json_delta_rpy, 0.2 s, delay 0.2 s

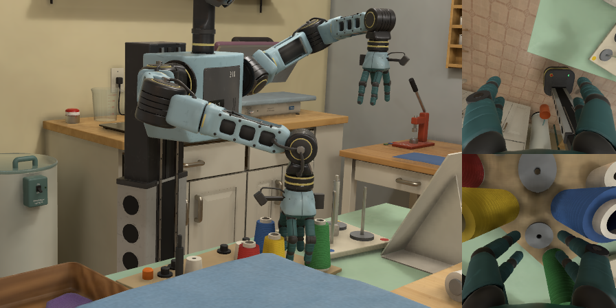R 518 -369 58, 0 0 -100, -59 81 0, 55, tips 19 -35 131, 19 36 131, -19 35 131, -19 -35 131. L 449 298 316, 0 0 -100, 0 -100 0, 112, tips 19 66 131, 19 -66 131, -19 -66 131, -19 66 131. Base. Camera 1076 -1655 524, -48 86 -19, 87 49 3

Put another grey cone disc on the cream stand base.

{"right": {"position": {"x": 0.0, "y": 0.2, "z": -17.5}}}
